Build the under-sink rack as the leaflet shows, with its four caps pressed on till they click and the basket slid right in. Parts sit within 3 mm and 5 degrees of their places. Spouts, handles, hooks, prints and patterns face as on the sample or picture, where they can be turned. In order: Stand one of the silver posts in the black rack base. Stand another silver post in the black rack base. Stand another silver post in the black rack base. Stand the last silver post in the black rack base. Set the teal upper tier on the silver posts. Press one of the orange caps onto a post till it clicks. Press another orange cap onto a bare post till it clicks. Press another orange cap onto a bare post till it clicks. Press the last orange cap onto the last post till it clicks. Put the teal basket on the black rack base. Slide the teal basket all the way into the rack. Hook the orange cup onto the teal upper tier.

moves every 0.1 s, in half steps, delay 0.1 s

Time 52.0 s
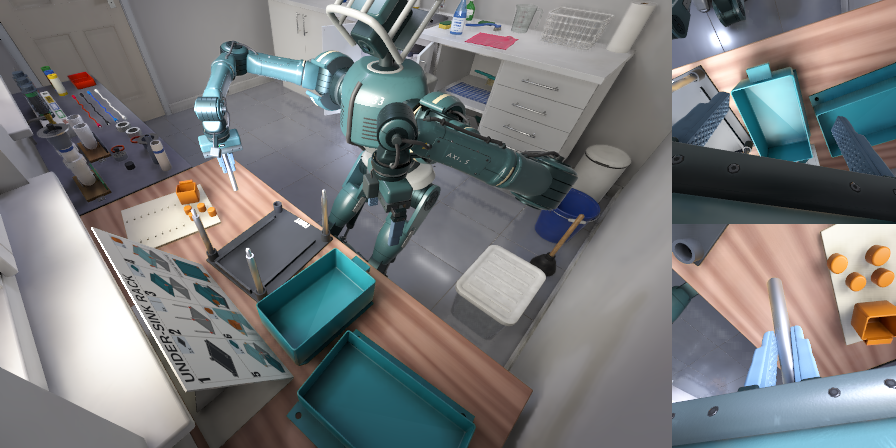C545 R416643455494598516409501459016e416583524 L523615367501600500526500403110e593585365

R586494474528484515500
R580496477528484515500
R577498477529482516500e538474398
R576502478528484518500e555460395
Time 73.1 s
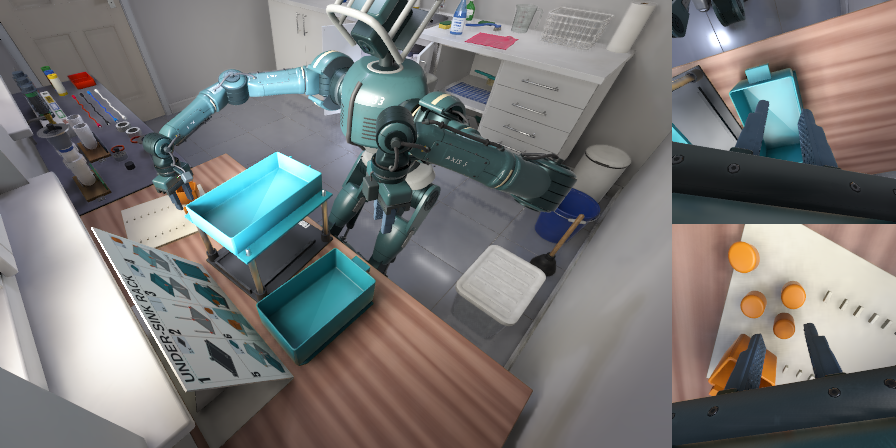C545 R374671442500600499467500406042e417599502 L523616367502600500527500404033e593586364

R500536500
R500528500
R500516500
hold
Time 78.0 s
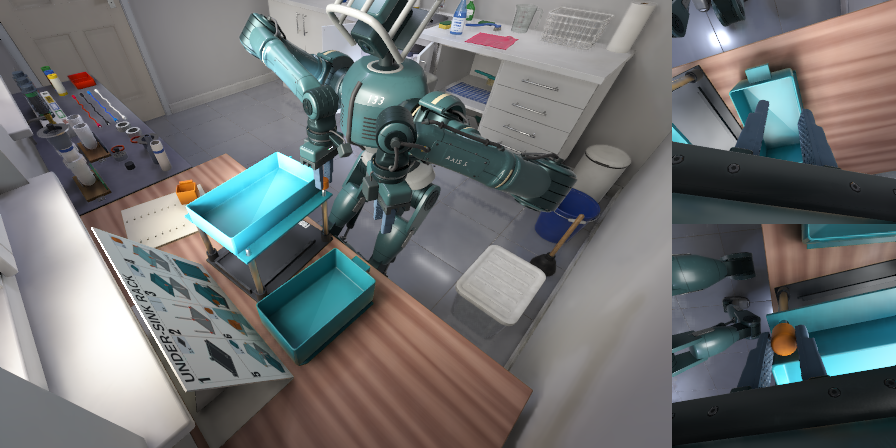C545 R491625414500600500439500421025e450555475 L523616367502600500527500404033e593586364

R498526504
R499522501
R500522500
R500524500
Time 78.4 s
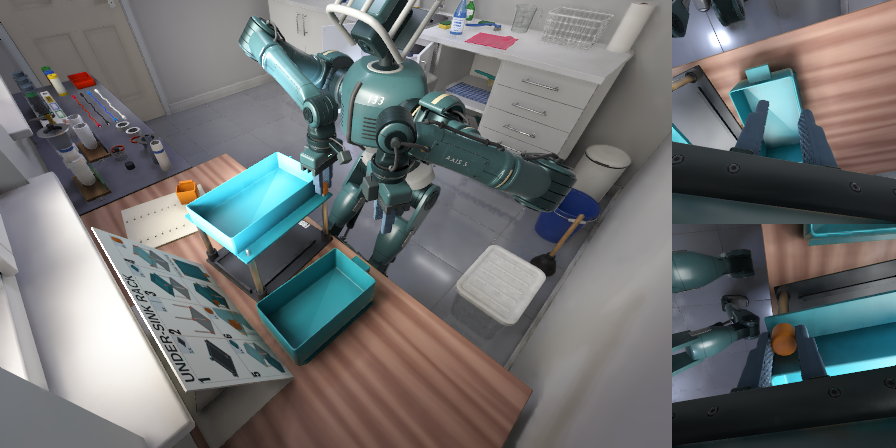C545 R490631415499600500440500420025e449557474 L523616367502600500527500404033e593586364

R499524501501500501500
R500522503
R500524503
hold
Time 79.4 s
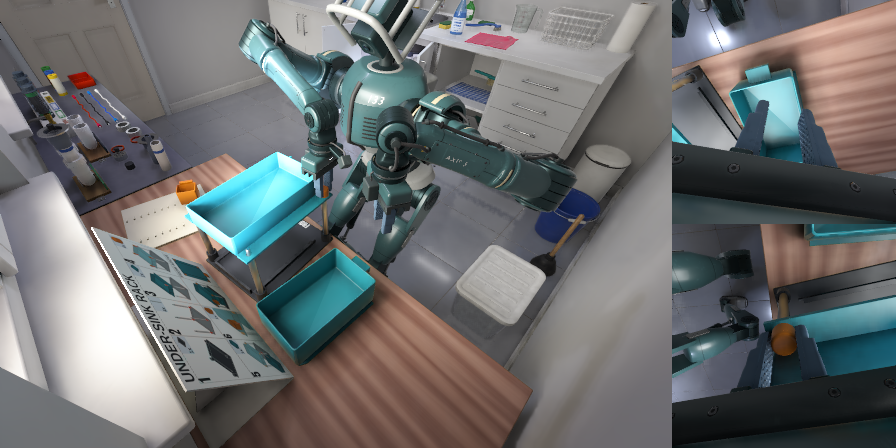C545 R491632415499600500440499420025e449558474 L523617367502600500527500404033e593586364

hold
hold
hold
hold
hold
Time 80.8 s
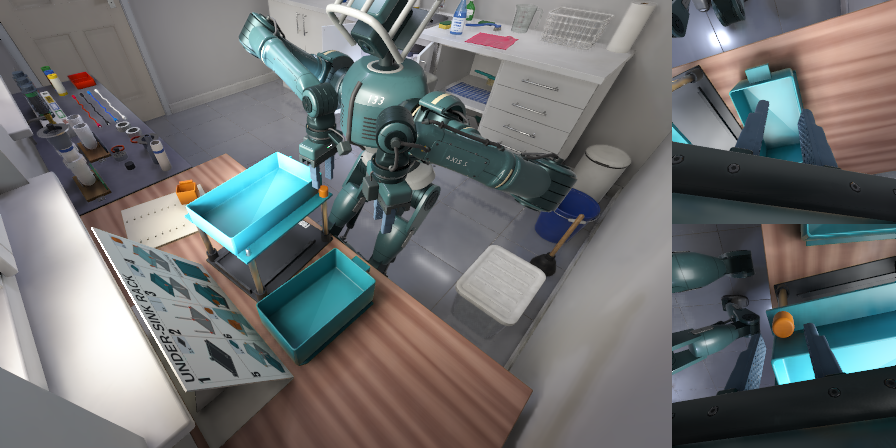C545 R490620415499600500439500421042e450553477 L523616367502600500527500404033e593586364

R449426516500508497500
R427448522500510497500
R412474526502510496500
R403496529503510497500
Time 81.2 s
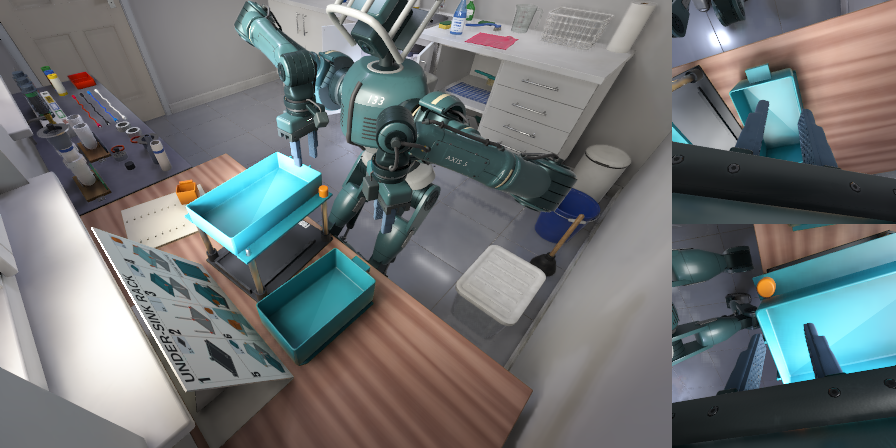C545 R475608419502600500433502425042e443551487 L523616367502600500527500404033e593586364

R402508530501510499500
R403514529500510500500
R403516526500510500500
R405520524501510499500e471518539
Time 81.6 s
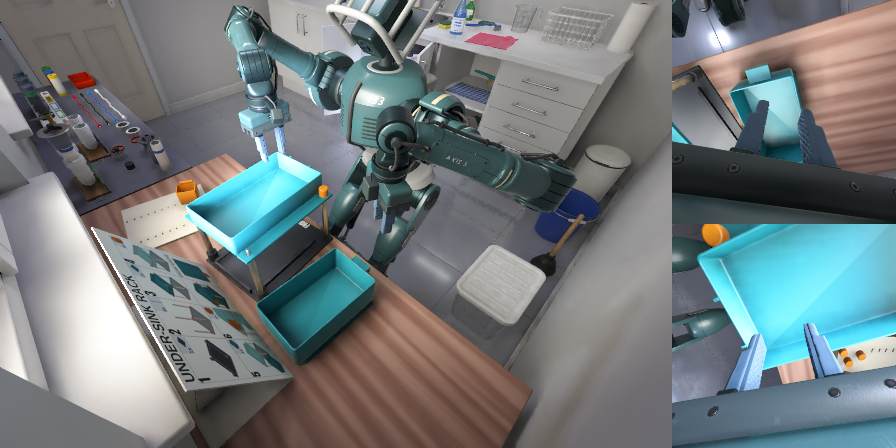C545 R454610425503600500428503431042e433556497 L523616367502600500527500404033e593586364

R403524526501512499500
R405526524500512500500
R406532523500512500500
R409540520501514501500
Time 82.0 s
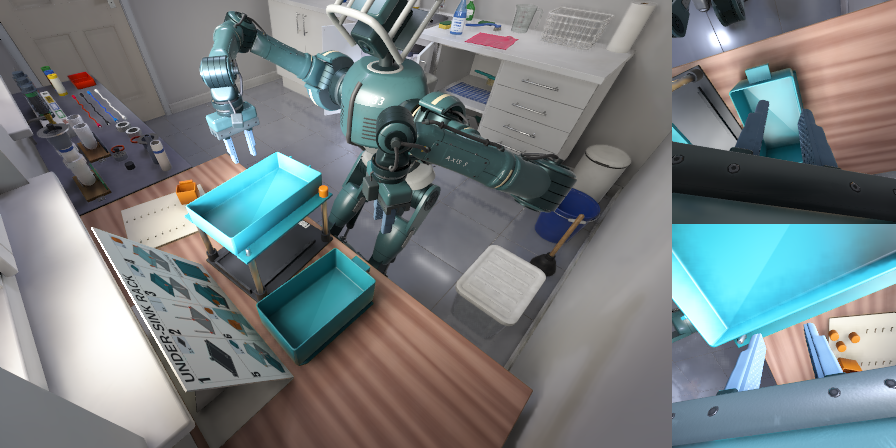C545 R433616430505600500422504437042e427561505 L523616367502600500527500404033e593586364

R412546517501514501500
R415550515500514503500
R416556513500516503500e484528507
R420562512499518501500e486528500
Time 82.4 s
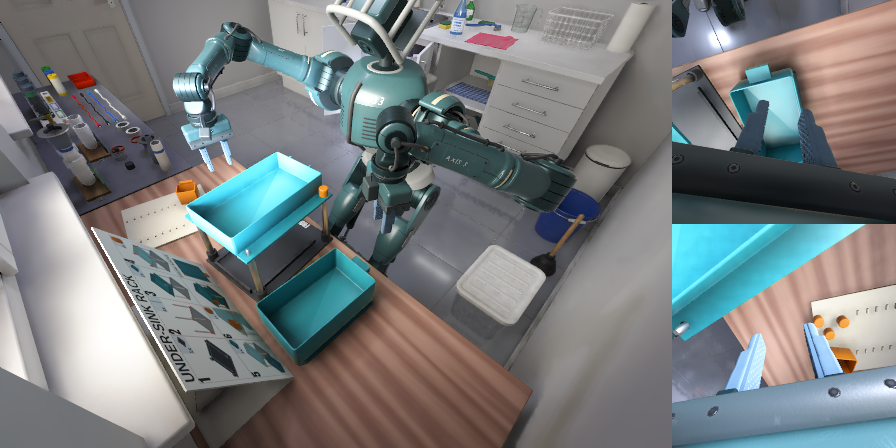C545 R416625433504600500416503445042e423567507 L523616367502600500527500404033e593586364

R423568509499518501500
R426572509500518503500
R429572507501520504500
R431574505500522503500
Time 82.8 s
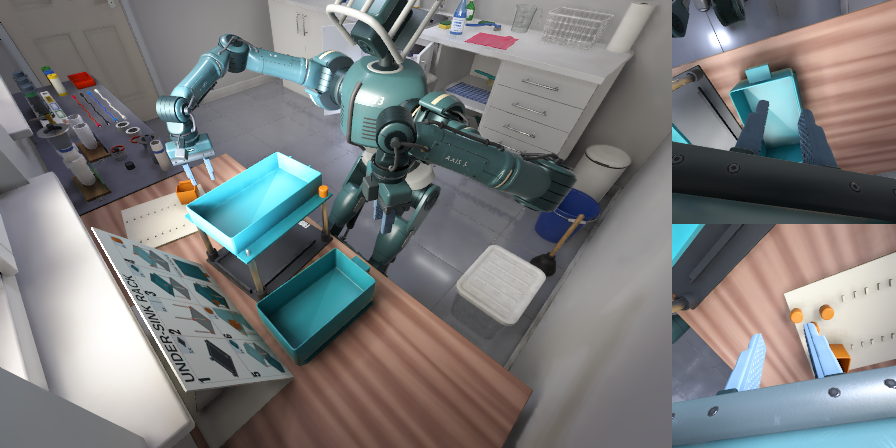C545 R399640435503600500410503457042e420574506 L523616367502600500527500404033e593586364

R433578505500522503500
R439576505501522504500
R448572503500522506500
R460560502498518504500
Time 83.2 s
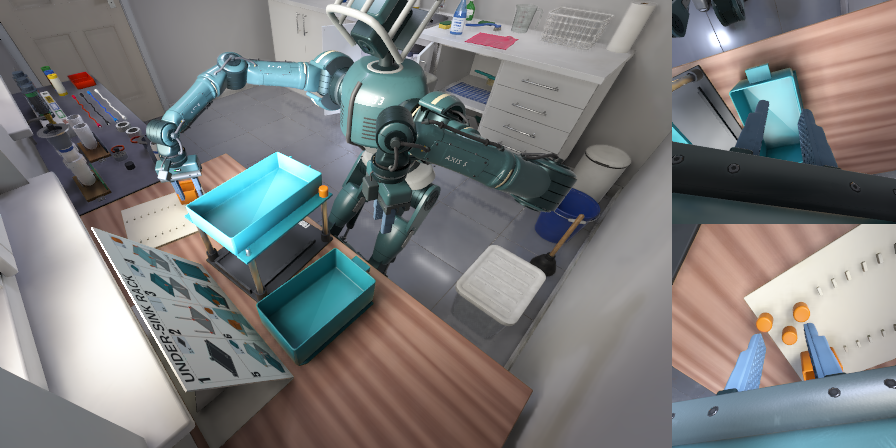C545 R386656435501600500404501473042e418585501 L523616367502600500527500404033e593586364

R473546504500512503500
R487526501500506503500
hold
R500498500500502500500
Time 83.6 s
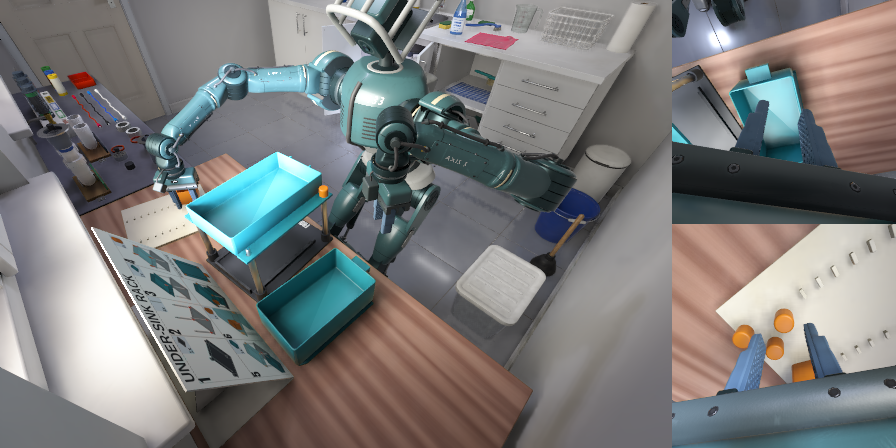C545 R381665435499600499402499481042e418592498 L523616367502600500527500404033e593586364

R500498500
hold
R500502500
R500518500
R500534500500498500500
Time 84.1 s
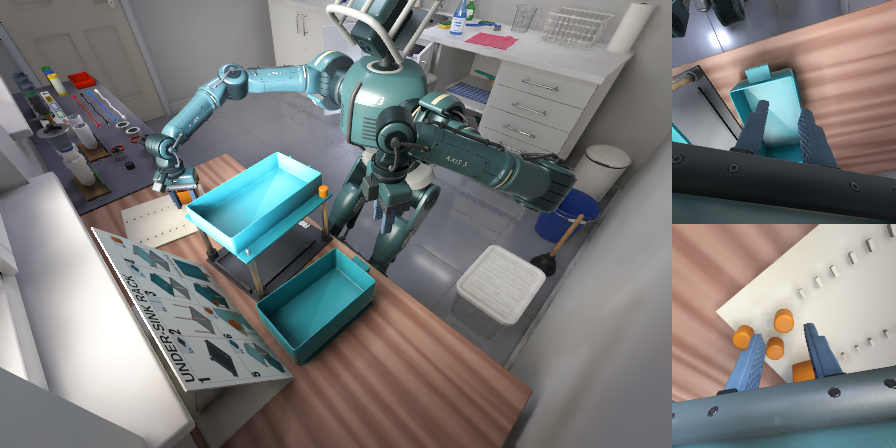C545 R381665435500600499402500482042e418592498 L523616367502600500527500404033e593586364

R500542500
R500542500
R501536501
R500528500
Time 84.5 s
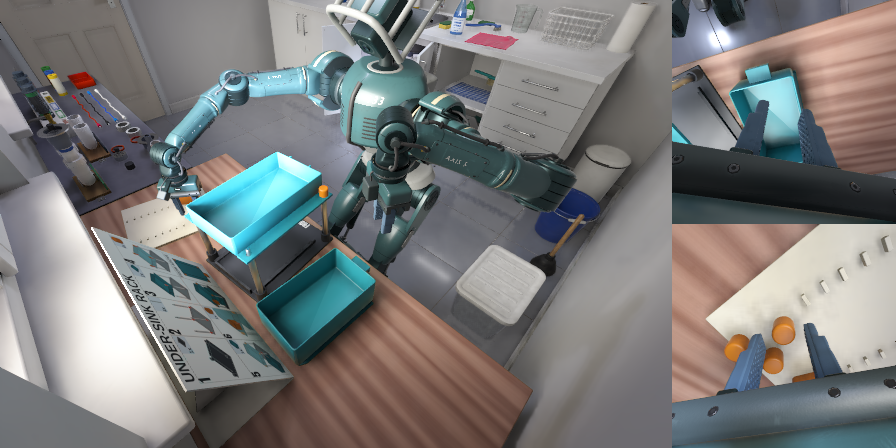C545 R381673435500600499402500481042e419597497 L523616367502600500527500404033e593586364

R500516500
hold
hold
R500500500500500500472
hold
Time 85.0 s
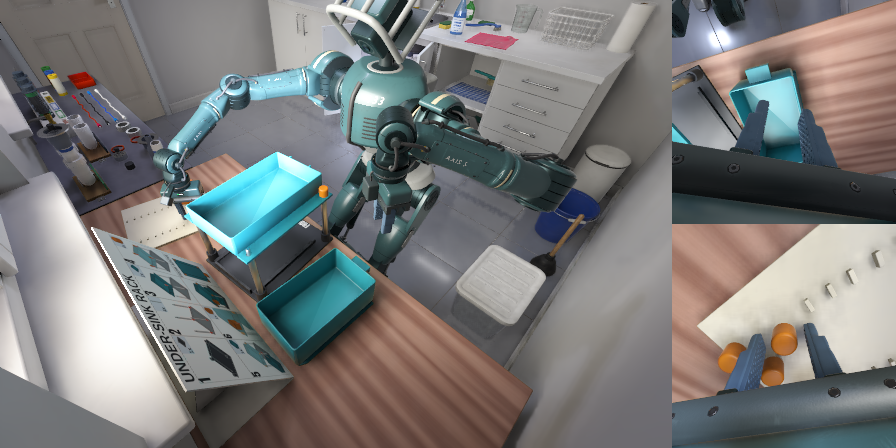C545 R381677435500600499402500481042e419599496 L523616367502600500527500404033e593586364

hold
hold
hold
hold
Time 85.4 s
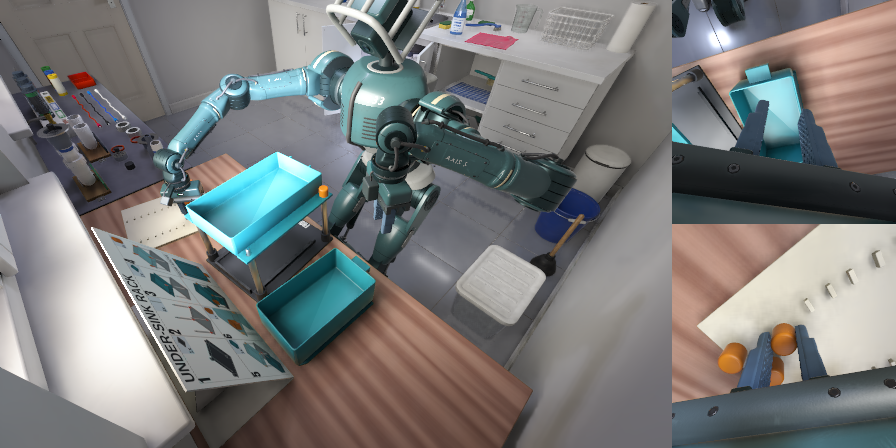C545 R381677435500600499402500481025e419599496 L523616367502600500527500404033e593586364

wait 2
R506478500499496499500
R513454502499492499500
R531436504499488499500e495446532
R551430507499484499500e495438541
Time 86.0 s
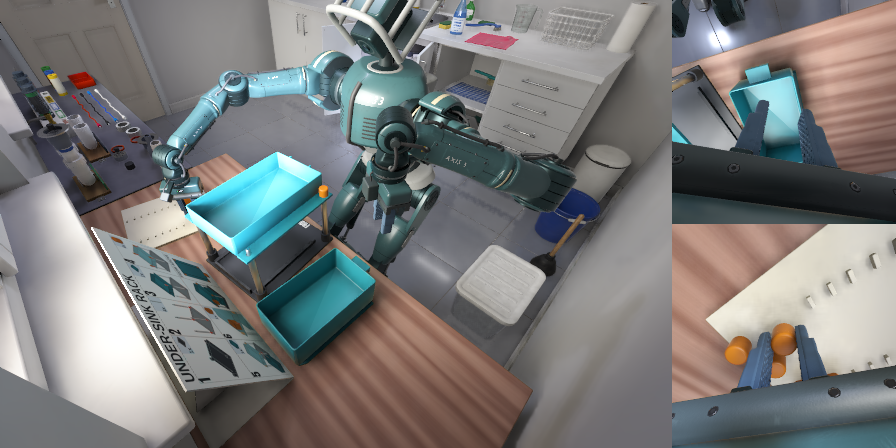C545 R382672436500600499402500478025e418596498 L523616367502600500527500404033e593586364

R563424509499482499500e497438547
R568424510500484497500e502444542
R570426510500486497500e505448540
R575428512500488497500e507450537
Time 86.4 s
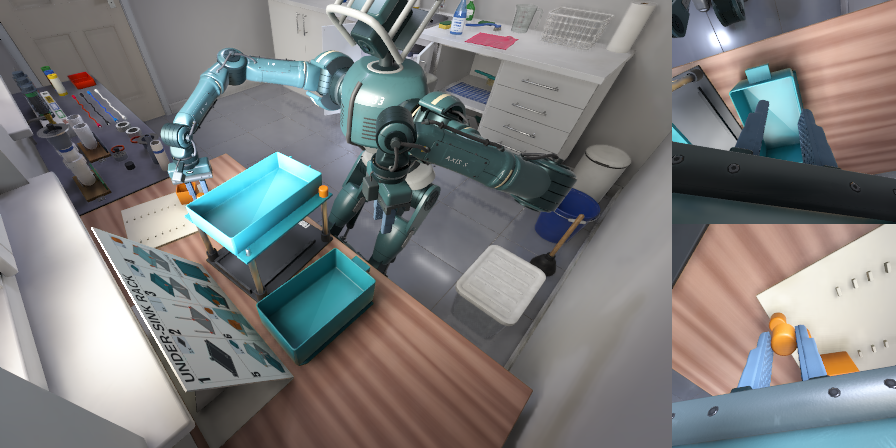C545 R395656438501600498406500466025e417582508 L523616367502600500527500404033e593586364

R576428513500488497500
R577430512500488497500
R577434512500486500500
R580438515500484500500
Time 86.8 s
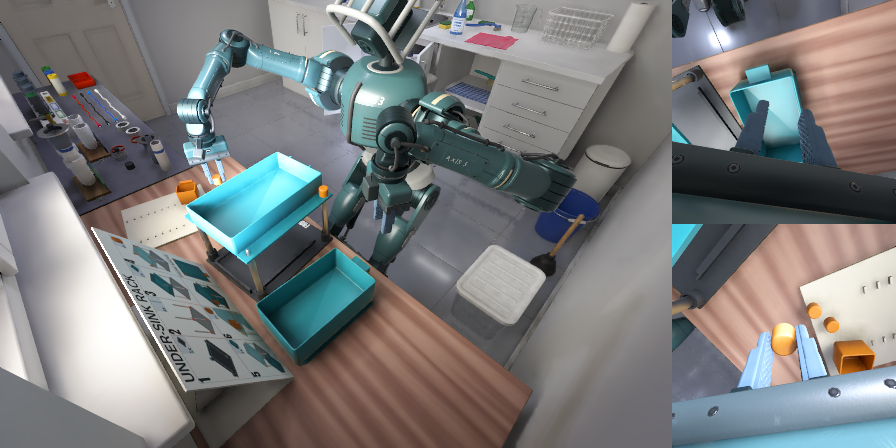C545 R413639441502600498410500456025e420570517 L523616367502600500527500404033e593586364

R582442516501480499500
R585444514501476499500
R586452512501472501500e517464506
R586462512501468501500e518466502
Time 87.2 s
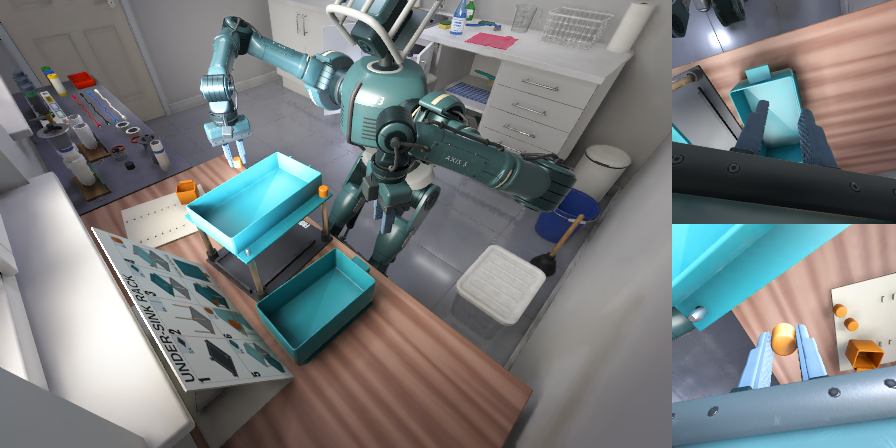C545 R429628444501600498417500445025e422565520 L523616367502600500527500404033e593586364

R578476509501466501500
R566490506501468501500
R545504504500474500500
R525514501500482500500
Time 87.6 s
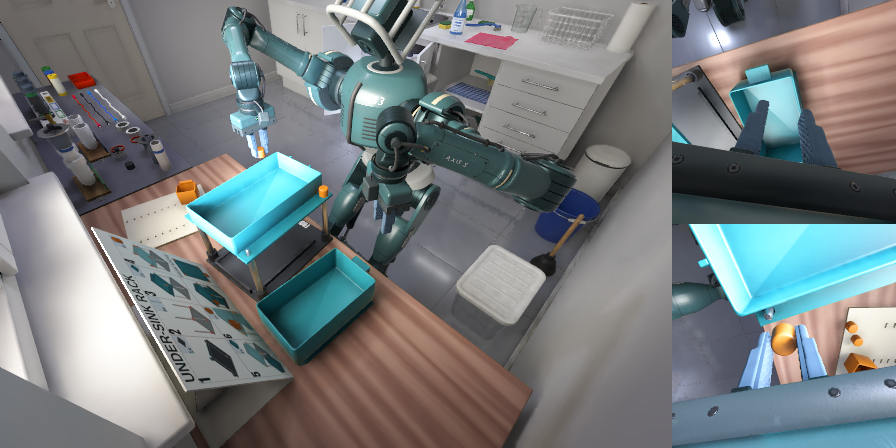C545 R445623447499600499433499426025e425560519 L523616367502600500527500404033e593586364

R511512500500490500500
hold
hold
hold
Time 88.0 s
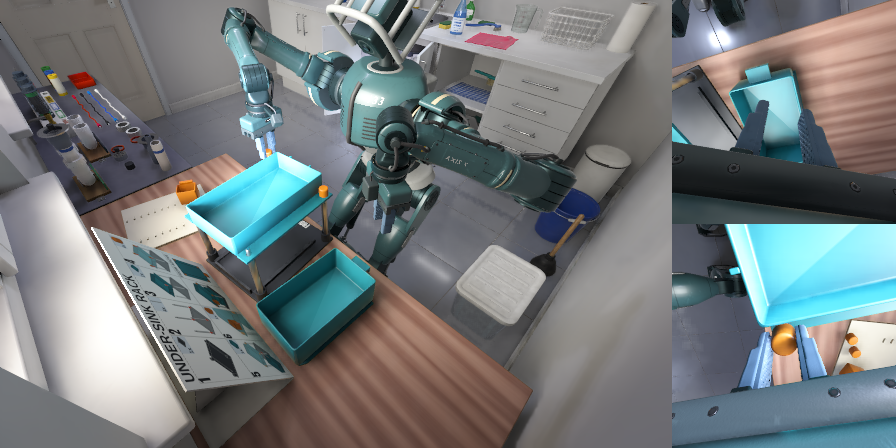C545 R449625447499600499440499420025e425560518 L523616367502600500527500404033e593586364

R500512497
R500524494
R502526496
R500522500501500501500
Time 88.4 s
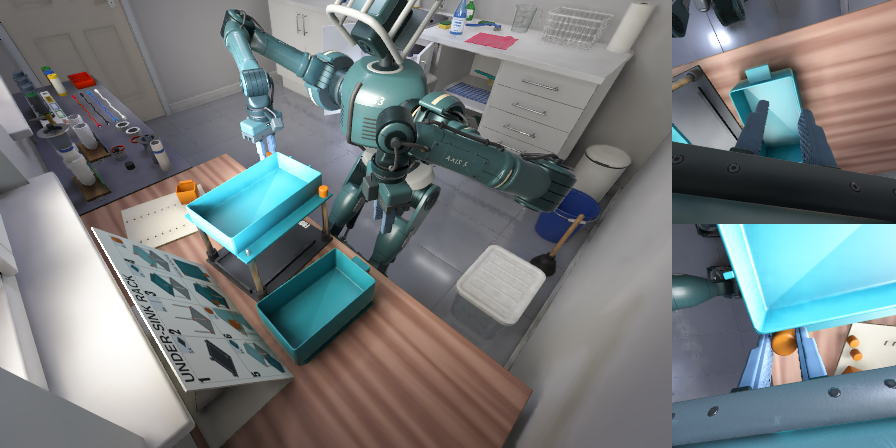C545 R449628446499600499440499420025e424562517 L523616367502600500527500404033e593586364

R500522500
R500524500501500499500
R499526501
R500524503501500499500
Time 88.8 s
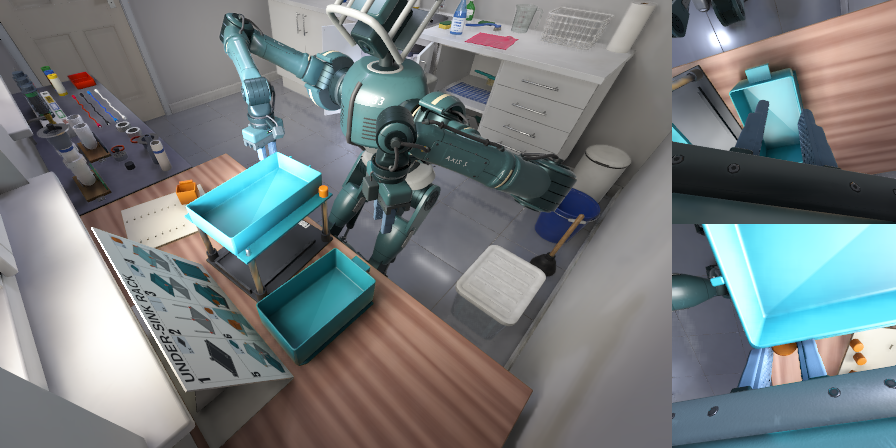C545 R449632447499600500440500420025e424563516 L523616367502600500527500404033e593586364

R500524503
R497524503
hold
hold
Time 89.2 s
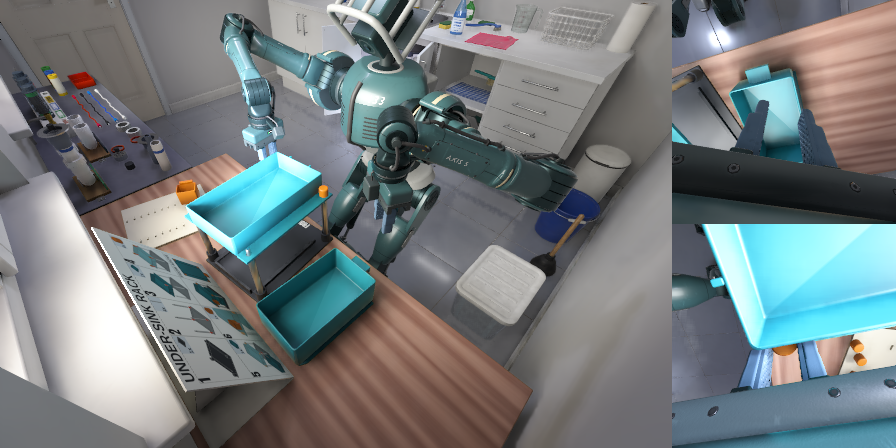C545 R449632447499600500440500420025e423564515 L523616367502600500527500404033e593586364

R499514501
R500504500500500500500
R500502500499500501500
R500502500499500501517
hold
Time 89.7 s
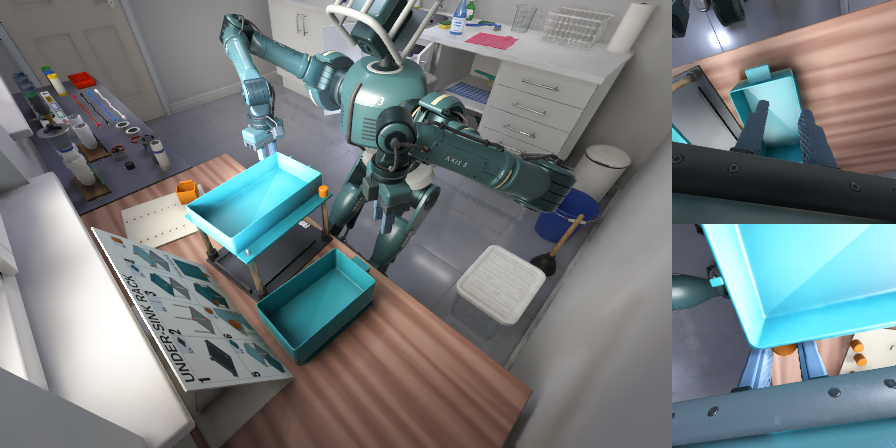C545 R449632447499600500440500420025e423564516 L523616367502600500527500404033e593587364

hold
hold
hold
hold
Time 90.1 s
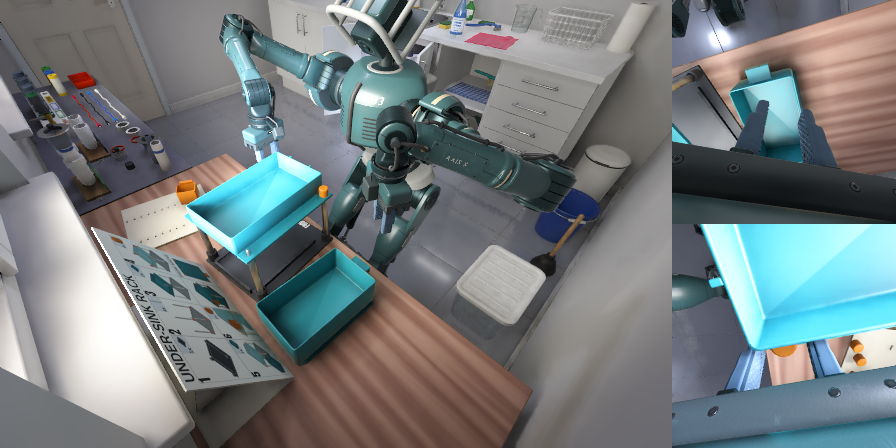C545 R449633447499600500440499420042e423564516 L523616367502600500527500404033e593586364

R500478500e507484504
R497454500
R483442500
R463446499
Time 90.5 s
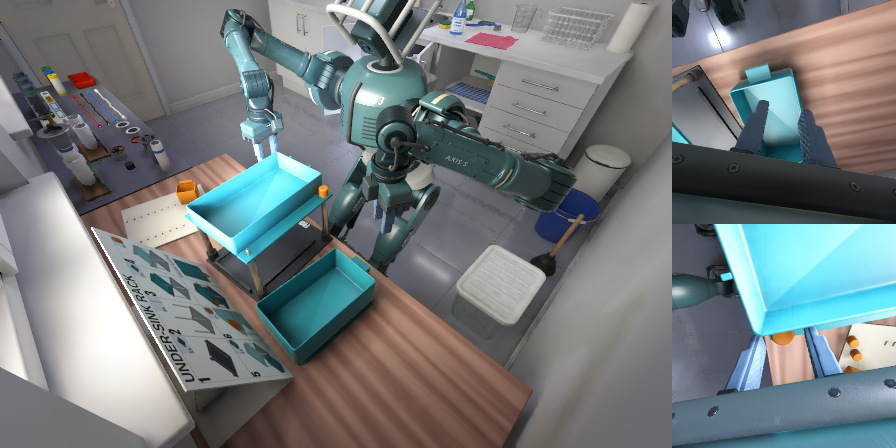C545 R448625447499600500440499420042e425560517 L523616367502600500527500404033e593586364

R434470497499502499500
R412502495
R405530493
R407546492499500501500e486530500
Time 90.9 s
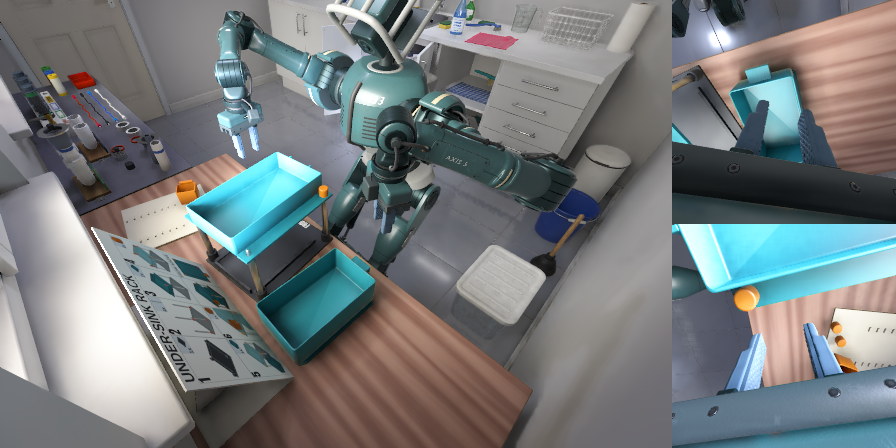C545 R431623445500600499439499421042e422565520 L523616367502600500527500404033e593586364

R413556492499502501500e486530497
R418562492e485536493
R422568494e485538487
R428572494500502500500
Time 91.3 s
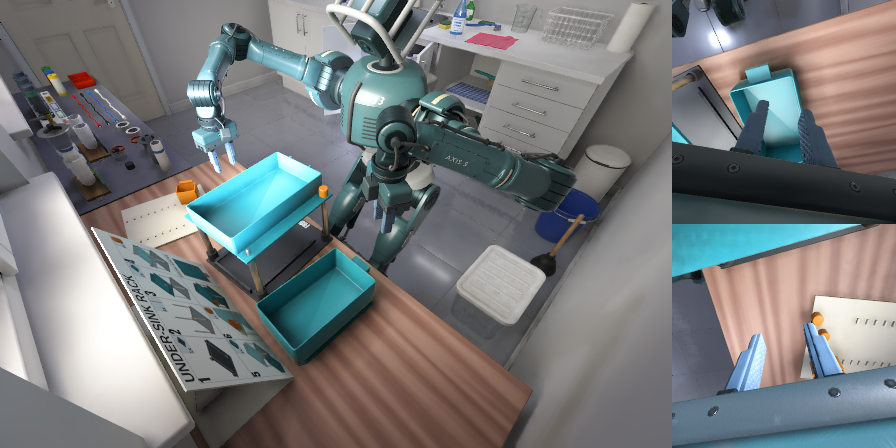C545 R415634443500600498438499421042e420570519 L523616367502600500527500404033e593586364

R434578494
R439582494
R446584496500502503500
R455580496
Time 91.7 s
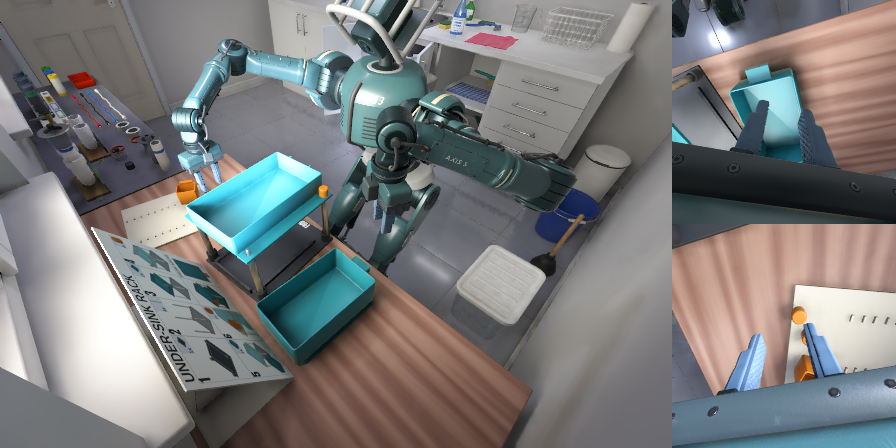C545 R399654442500600499437499422042e416582514 L523616367502600500527500404033e593586364

R470566498500502500500
R482550498
R492526497
R497508500501500501500
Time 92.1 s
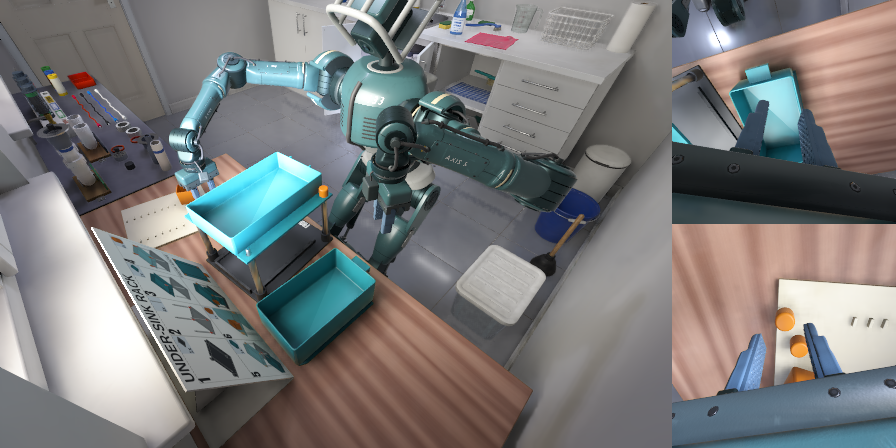C545 R395665441500600499436499423042e416588511 L523616367502600500527500404033e593586364

hold
hold
R501518499
R501536499e500512492
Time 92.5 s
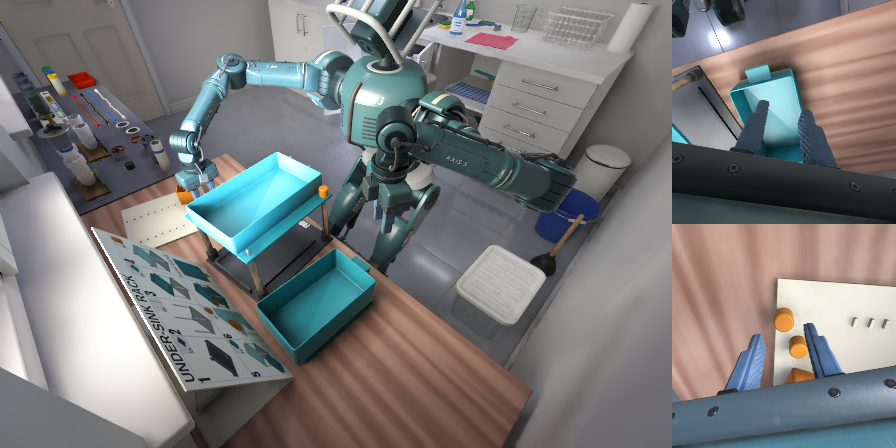C545 R394666441500600499436499423042e416589510 L523616367502600500527500404033e593586364

R501544499e502512493
R501540499
R500534500
R501528501
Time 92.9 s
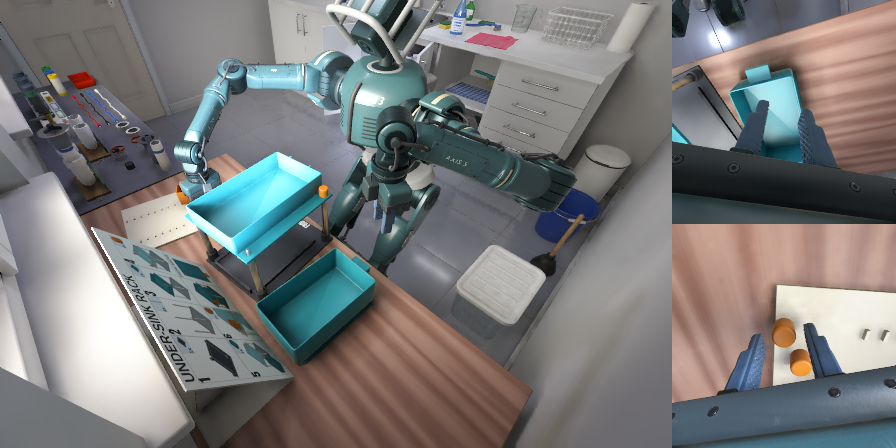C545 R395675441500600500436500423042e416593508 L523616367502600500527500404033e593586364

R500514500
hold
R500500500
R500500500500500500472
hold
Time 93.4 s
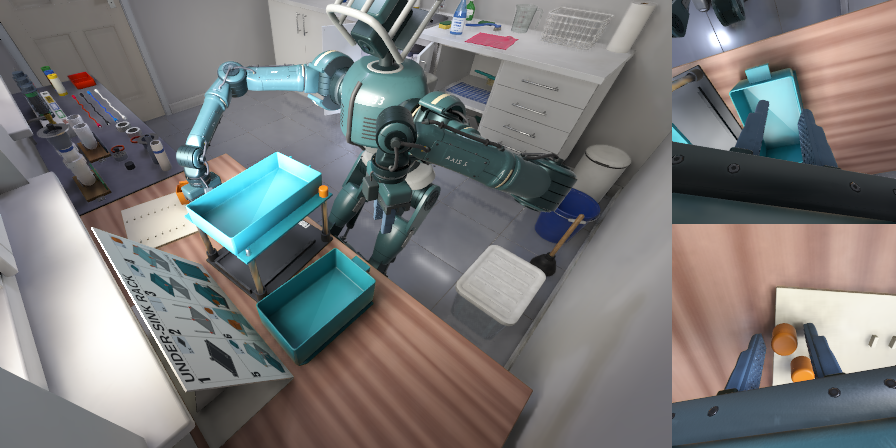C545 R395677441500600499436500423042e416594507 L523616367502600500527500404033e593586364

hold
hold
hold
hold
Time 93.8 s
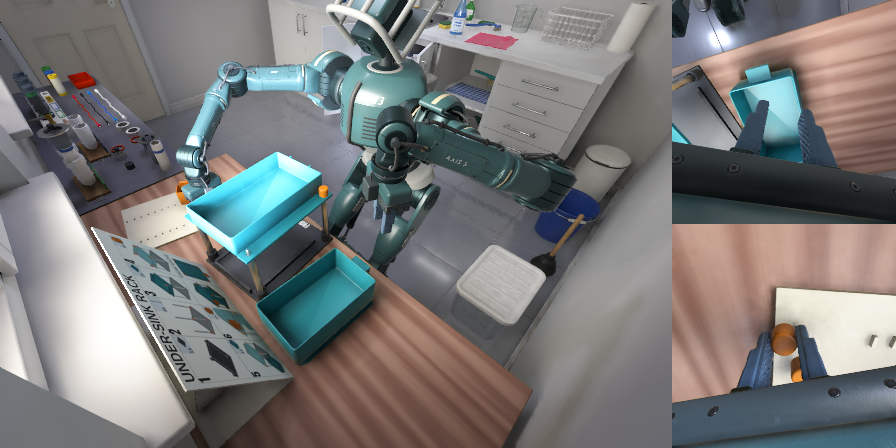C545 R395677441500600499436500423025e416594507 L523616367502600500527500404033e593586364

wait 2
R500480500500502500500
R499456501500504500500
R498432504501510501500
R497418508504516502500
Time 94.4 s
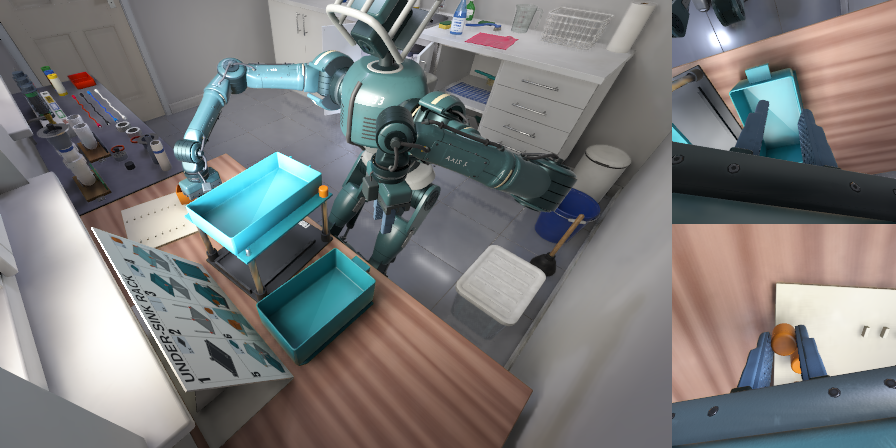C545 R394671441500600499435499424025e416591509 L523616367502600500527500404033e593586364

R494406511504520502500
R492404518504520502500
R489406524504522502500
R488408525503522500500e511454520
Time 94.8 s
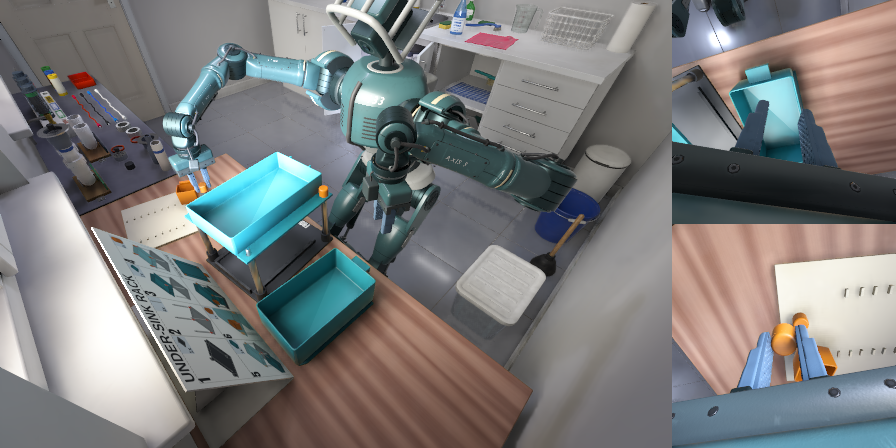C545 R393648445498600503423500436025e417580514 L523616367502600500527500404033e593586364

R486408529503522500500
R486410532501522501500
R485410536501522501500
R486414541500520500500
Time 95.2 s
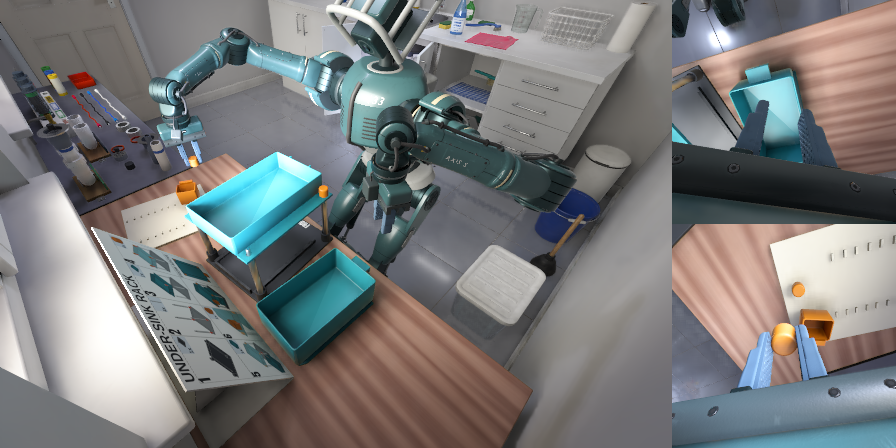C545 R390630451498600504414500448025e419573518 L523616367502600500527500404033e593586364

R486420543500518500500
R486430543500516500500
R488448539500514500500
R492464532500510500500e509484521
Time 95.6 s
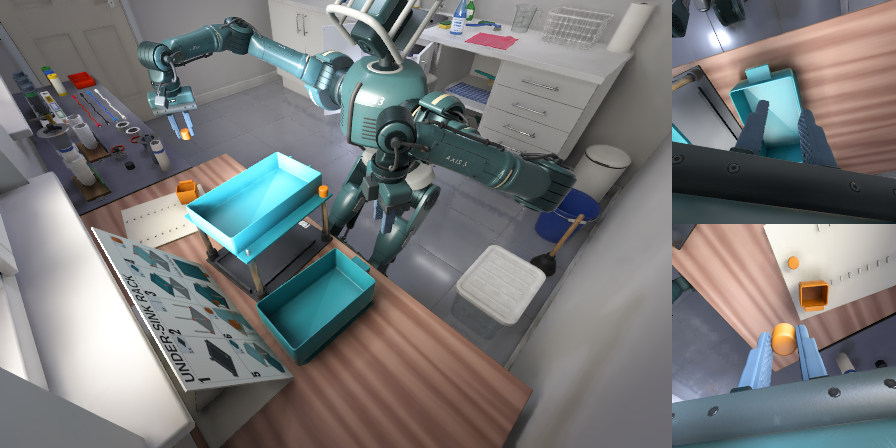C545 R387614461498600504408500460025e421567525 L523616367502600500527500404033e593586364

R495482518
hold
hold
hold
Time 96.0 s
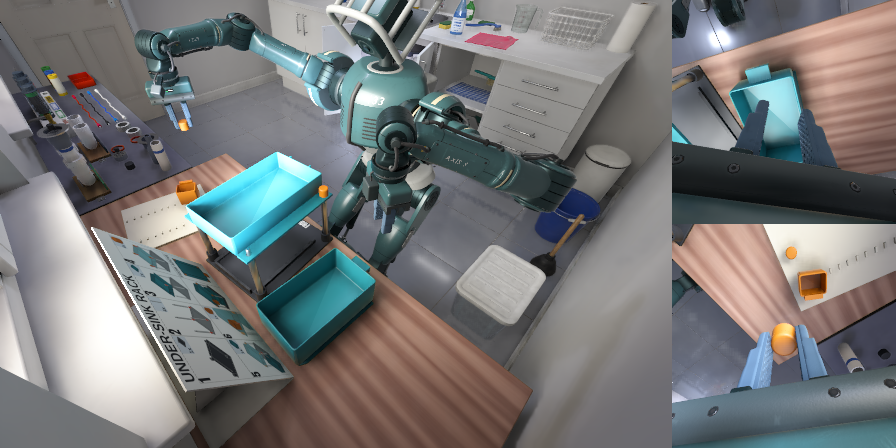C545 R386610464498600504407500463025e422565528 L523616367502600500527500404033e593587364

R500500500
B500499503
B499498511
B499496523
B498493536
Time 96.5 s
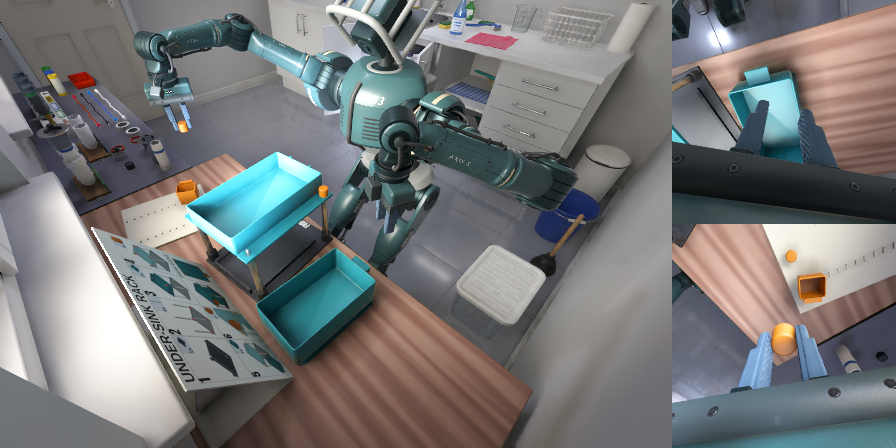C545 R387610461498600504408500461025e421565526 L525616367502600500529500404033e594587366

R500500500 B498491548
B497489557
B497488564
B497487571
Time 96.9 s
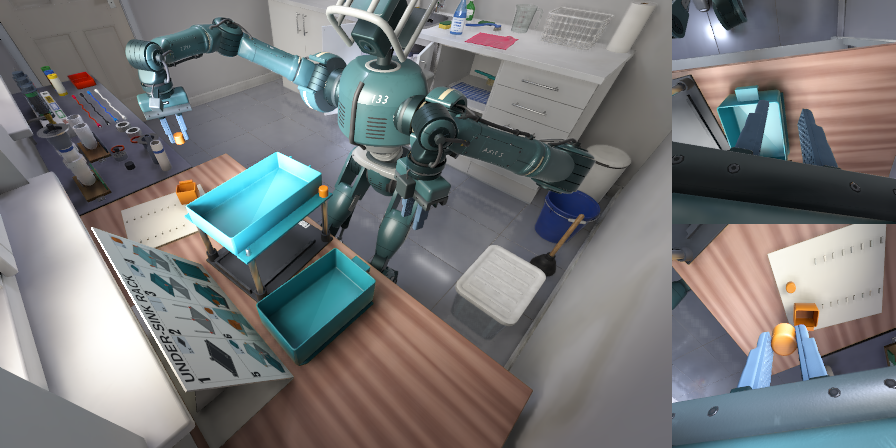C545 R390610443498600504415500448025e416565514 L542616371502600501543500410033e608587378

B497486576
L500500500 B497486576
B497486576
B496486574
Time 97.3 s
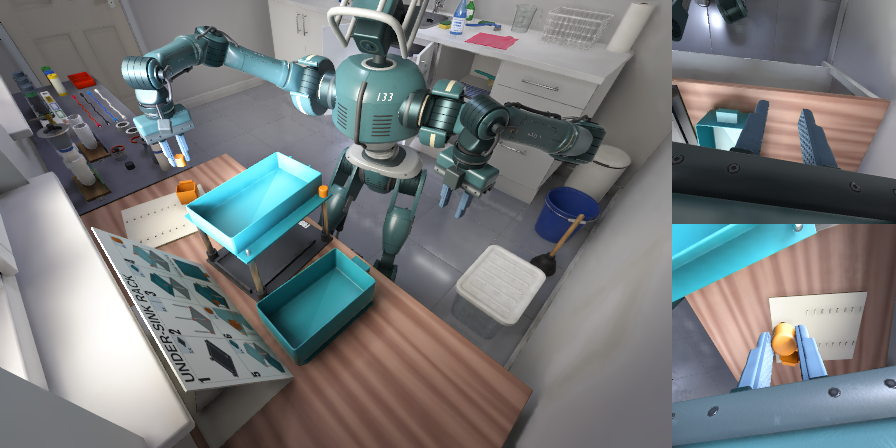C545 R401610415497600503429500430025e410565491 L565616380501600501563500422033e628587401

B496487569
B497488562
B498490555
B498492545
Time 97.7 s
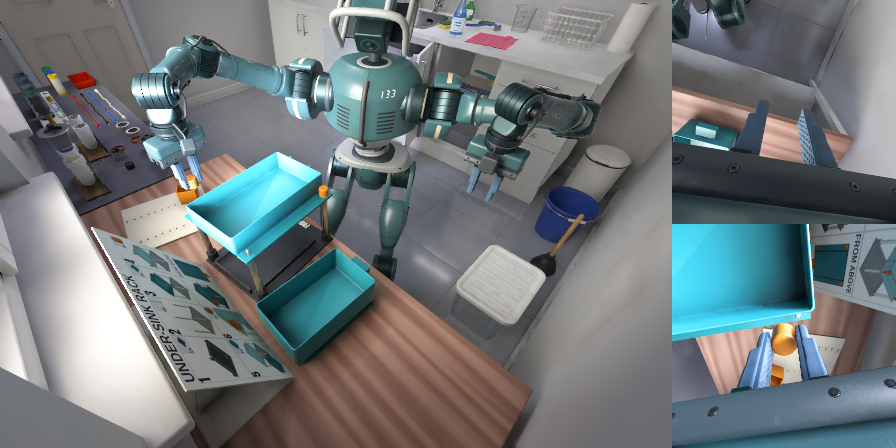C545 R418610392496600502446500416025e410565465 L585616394501600501578500438033e643587433

B498494534
B499496521
B500498509
hold
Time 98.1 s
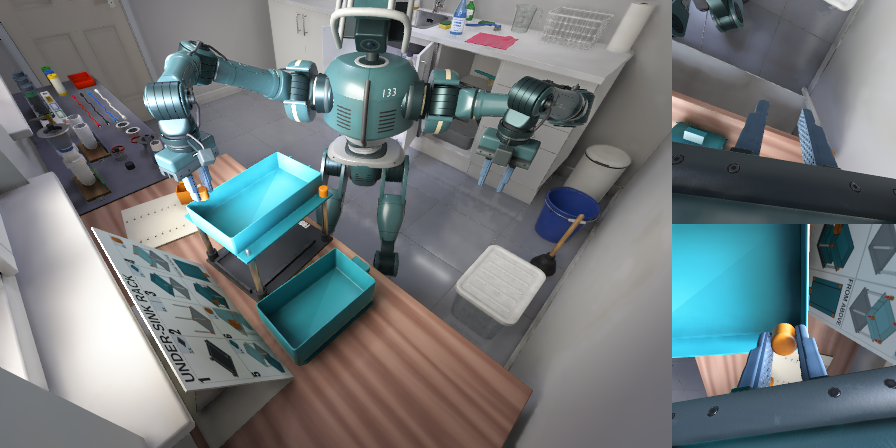C545 R424610386496600502452500412025e411565457 L591616399501600501583500444033e646587442

hold
hold
hold
R483490511500504500500
R463480524499508499500
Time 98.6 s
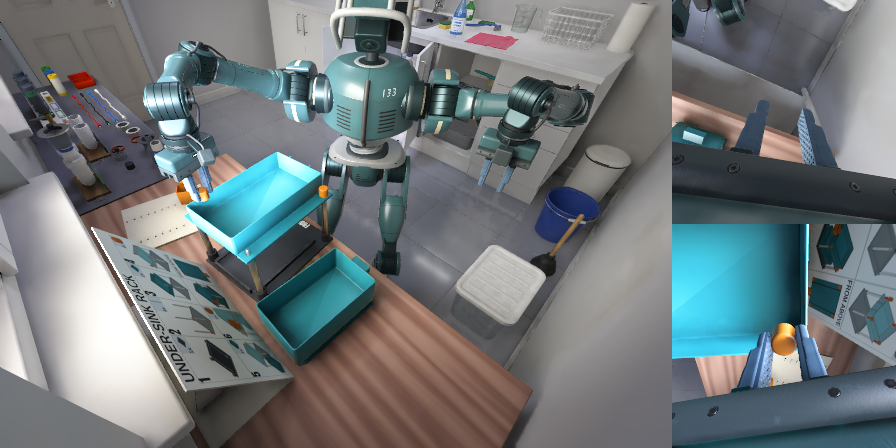C545 R424610386496600502452500412025e411565458 L591616399501600501583500444033e646587442

R441486537499512499500
R431506541499514499500
R445544532497514497500
R468576519497512497500
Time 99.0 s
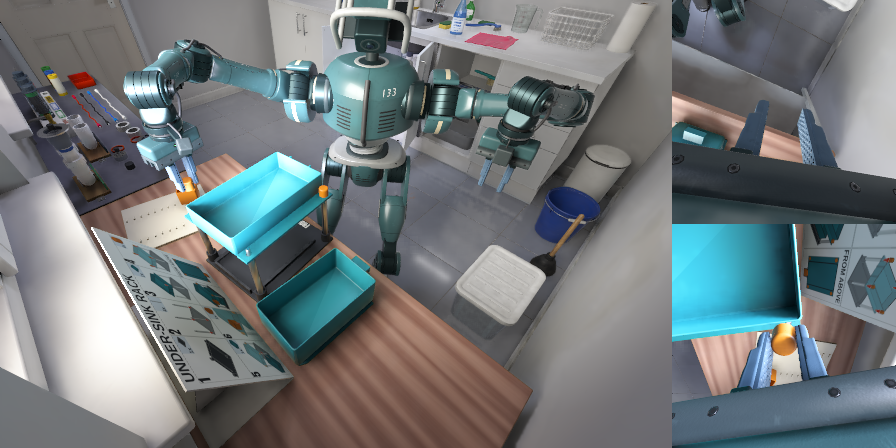C545 R413608393497600501445499416025e405567465 L591616399501600501583500444033e646587442

R486578508499508499500
R496556501499504499500e490516507
R501528499499502499500
R501510499
